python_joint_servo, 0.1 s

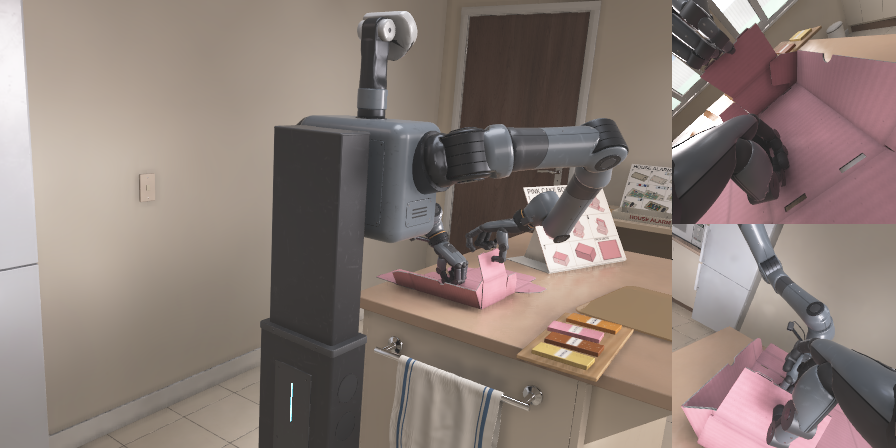R joints 87 61 -119 93 -3 42 76, 497 -73 127, -15 24 -96, 2 97 23, 30, tips 17 14 108, 27 78 109, 6 44 75, -13 40 66. L joints 40 37 -53 88 82 -59 -51, 537 44 -3, 1 -1 -100, 2 100 -1, 0, tips 14 -48 102, 24 -43 103, 6 -43 73, -13 -40 67. Torso joints 781. Base. Camera -1009 -811 557, 74 63 -22, 65 -75 5
right.servo_j([1.519, 1.072, -2.083, 1.620, -0.048, 0.739, 1.323])
right.gripper.move(0.030)
right.move_thumb(0.017, 0.014, 0.108)
right.move_index(0.027, 0.078, 0.109)
right.move_middle(0.006, 0.044, 0.075)
right.move_ring(-0.013, 0.040, 0.066)
left.servo_j([0.701, 0.643, -0.924, 1.534, 1.436, -1.037, -0.886])
left.gripper.move(0.000)
left.move_thumb(0.014, -0.048, 0.102)
left.move_index(0.024, -0.043, 0.103)
left.move_middle(0.006, -0.043, 0.073)
left.move_ring(-0.013, -0.040, 0.067)
torso.move(0.781)
base.move(0.000, 0.000, 0.000)

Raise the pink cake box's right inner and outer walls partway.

right.servo_j([1.588, 1.095, -2.151, 1.598, -0.116, 0.787, 1.378])
right.move_thumb(0.017, 0.015, 0.107)
right.move_middle(0.006, 0.044, 0.074)
left.servo_j([0.696, 0.621, -0.942, 1.487, 1.429, -1.028, -0.906])
left.move_thumb(0.018, -0.043, 0.107)
left.move_index(0.025, -0.050, 0.109)
left.move_middle(0.006, -0.044, 0.075)
left.move_ring(-0.013, -0.040, 0.066)
torso.move(0.780)
